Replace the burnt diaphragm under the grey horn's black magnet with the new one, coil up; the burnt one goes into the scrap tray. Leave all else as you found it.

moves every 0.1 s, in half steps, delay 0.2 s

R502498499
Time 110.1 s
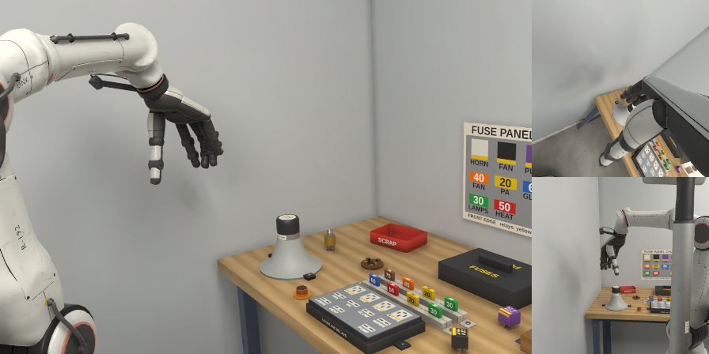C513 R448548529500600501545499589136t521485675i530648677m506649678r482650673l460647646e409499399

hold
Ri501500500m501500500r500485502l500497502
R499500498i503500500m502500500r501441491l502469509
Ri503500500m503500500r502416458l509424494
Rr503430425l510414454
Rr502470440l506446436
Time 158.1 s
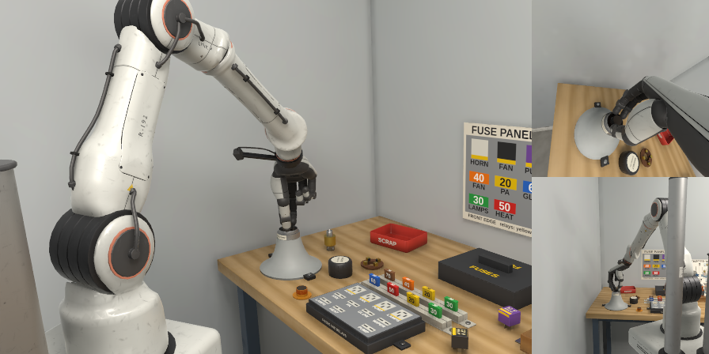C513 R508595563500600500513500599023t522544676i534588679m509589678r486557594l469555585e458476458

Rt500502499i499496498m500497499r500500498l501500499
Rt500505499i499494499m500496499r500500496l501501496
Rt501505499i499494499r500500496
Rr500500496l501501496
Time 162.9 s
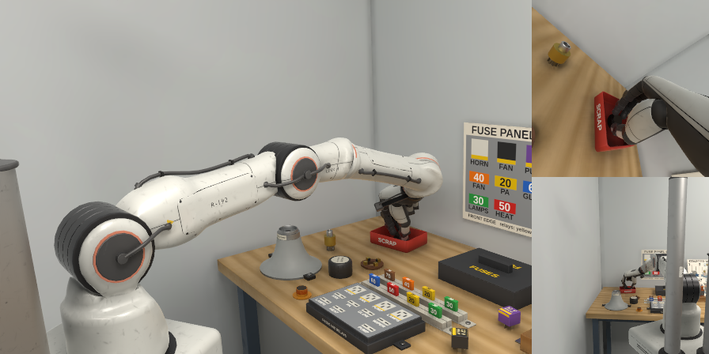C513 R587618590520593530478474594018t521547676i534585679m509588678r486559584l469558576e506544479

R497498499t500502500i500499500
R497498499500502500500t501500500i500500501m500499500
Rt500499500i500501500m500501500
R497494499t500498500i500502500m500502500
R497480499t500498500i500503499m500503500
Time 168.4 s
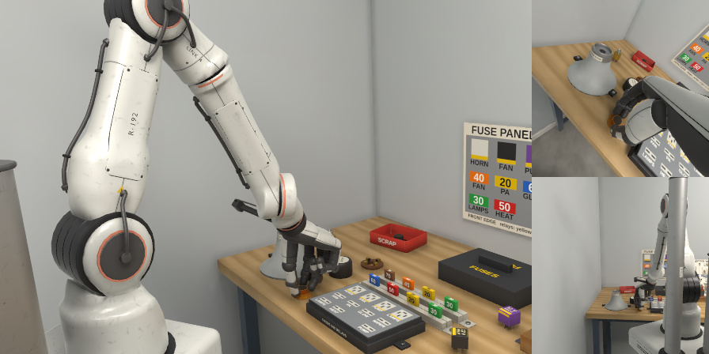C513 R512621520490599508567500575023t521544677i533587678m509589678r486557594l469556585e457472447

Rt500499500i500499500m500494500
Rt501503499i500499499m499499499
Rt501508498i499497499m499498498r500501496l501500497
R499494498t501507498i499498499m500500499r500500496l501501496
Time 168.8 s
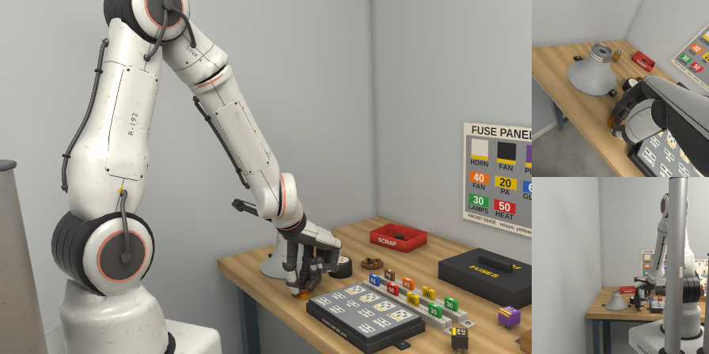C513 R512620520490599508567500575020t521544677i534585678m509585679r486557594l469556585e457472447

R499480498r500500496
R499466498i500497499m500498499r500500496l501501496
R498458501t500504499r500500496
R497458499r500501496l500501497
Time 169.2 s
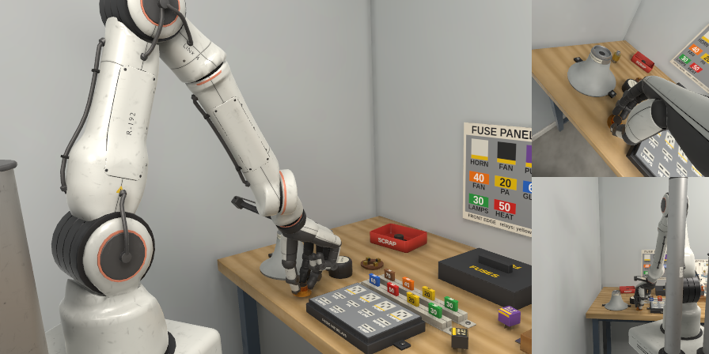C513 R512618520490599508567500575018t521546676i534586678m509586678r486557590l470557581e456472446

R499458498t500505499i499496499l500501498
R499458498r500502498l500501498
R500456500t500506499r500502498l500500498
R499456503500498500500r500501498
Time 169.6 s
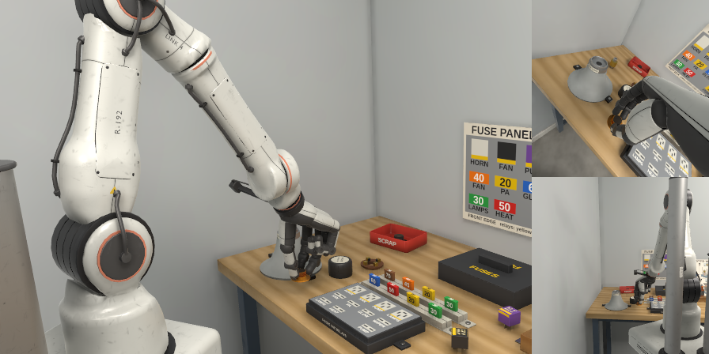C513 R512609520491599508567500574018t521546676i534585678m509585678r486558585l469558577e450469440

R498456504r499501498
R498456504498498501500l501501499
R498456504498496501500r500501498
R499452510498494501500
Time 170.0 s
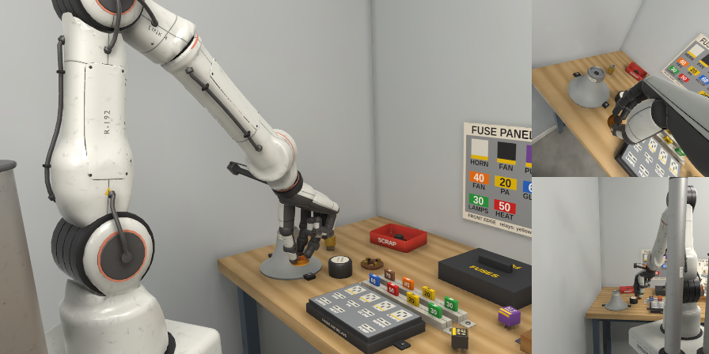C513 R512599521491599509566499575018t521546677i534585678m509586678r486560583l469558575e444468435

R496442541500482500500
R493438580500468500500
R490456609500458500500
R488482622501452502500
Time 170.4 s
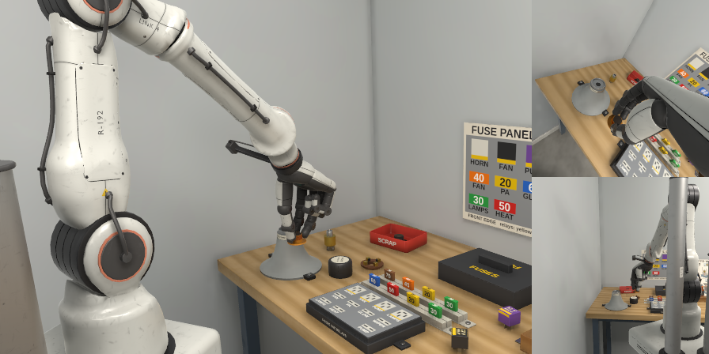C513 R511587527491599507558499581018t521546677i534585678m509586678r486560582l470559575e440467432

R489496626501450502500
R488504617503454501500
R490522588504466500500
R492540555505478502500
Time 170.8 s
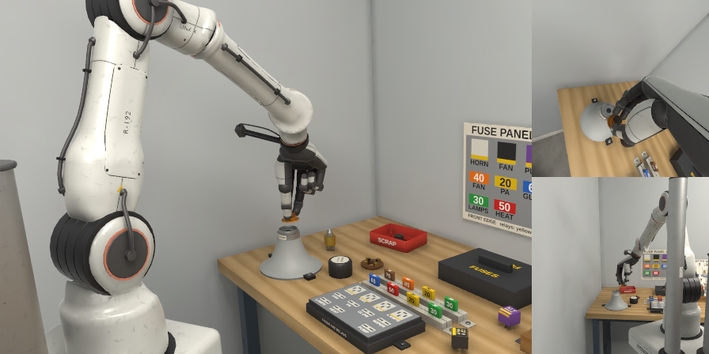C513 R509583553489599501527502596018t521546677i534585678m509586678r486560582l470559575e452471446

R496540525505490502500
R499530507
R499514498
hold
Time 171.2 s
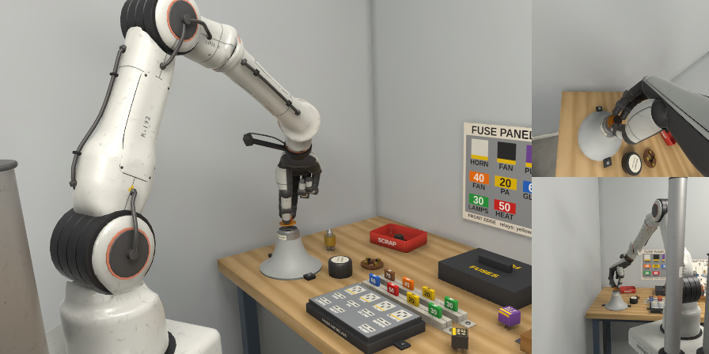C513 R508591563488599500513501599018t521546677i534585678m509586678r486560582l470559575e460477458

hold
hold
R501502497
R501504497
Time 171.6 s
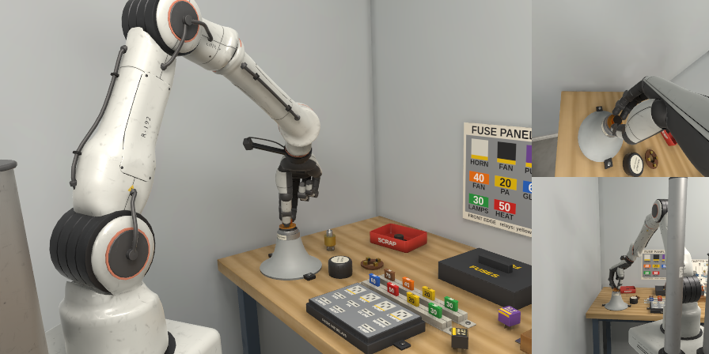C513 R508592563488599502514500599018t521546677i534585678m509586678r486560582l470559575e460477459

R501504497
R501504497
R499504498
R499506498
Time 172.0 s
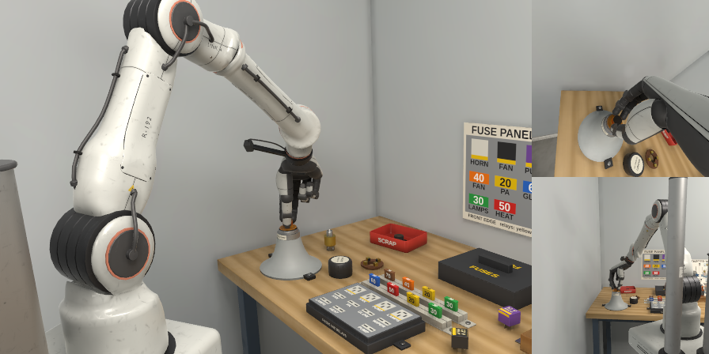C513 R508593563488599502514500599018t521546677i534585678m509586678r486560582l470559575e461477459

R499504498
R499504498
R499504498
hold
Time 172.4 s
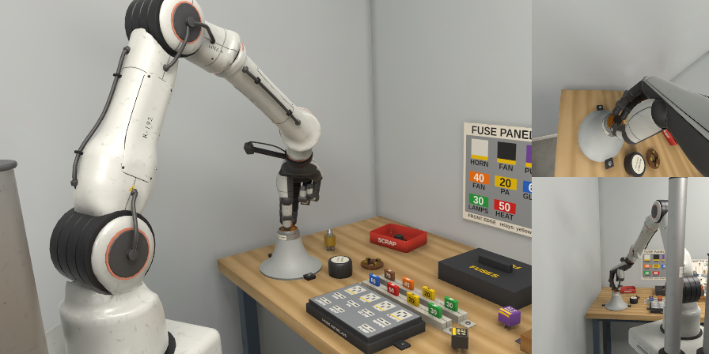C513 R508595563488599502514500599018t521546677i534585678m509586678r486560582l470559575e461478459

hold
Rt500505499i499497499m500499500
R501498497500498500500t500502500i500499500
Rt500499500i500501500m500501500
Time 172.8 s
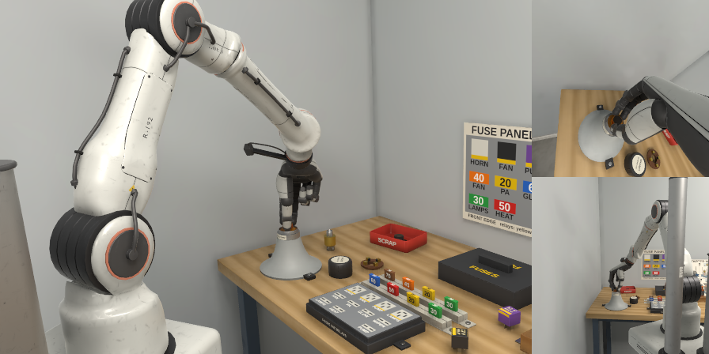C513 R508595563488599502514500599018t521546677i534585678m509585677r486560582l470559575e461478460

R501496497t500499500i500502500m500502500
R499482498t500498500i500502500m500503500
R504466495500498500500t500498500i500503500m500503500
R526454485496494498500t500495500i500506500m500505500r500499502l500499502
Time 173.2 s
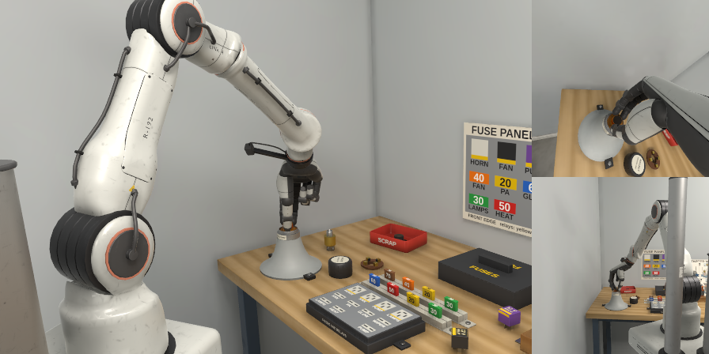C513 R508595563488599502513500599021t520544677i534587678m509587678r486560582l470559575e461478460

R555456471490490494500t501490499i500511500m500511500r500500504
R585476456486486492500t501486499i500515500m500515500r499500505l501496505
R605502445483482491500t501484500i500517500m500517500r499500505l501497505
R605532445482480489500t500486500i500515500m500514500l501498504
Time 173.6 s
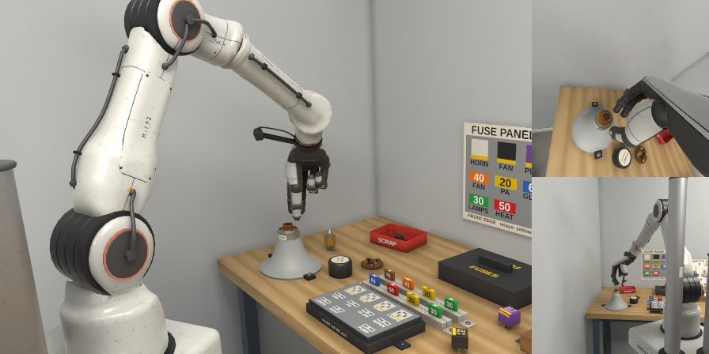C513 R516586559492600497507504600037t521537677i534595678m509596677r486560585l469558576e462477457

R589554454485482490500r500500503l500500503
R555572471492490493500m500504500r500500503l501500503
R523574487497496495500
R503558494r500499502l500501502
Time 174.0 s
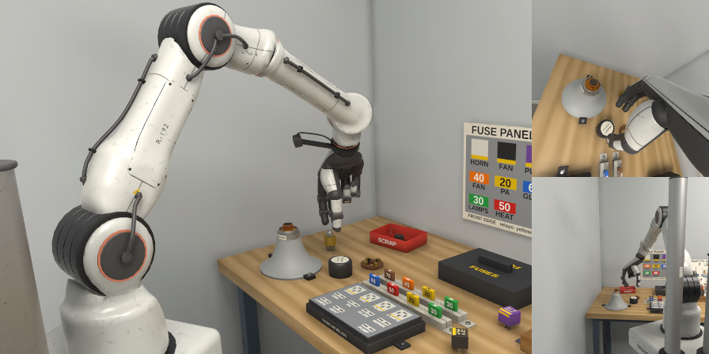C513 R537594548499599485495515599070t521521676i534613678m509612678r485560590l470555582e473483461

R496536498
R497514499r500499501
Rr500499501
R499498498500500500500r500499501
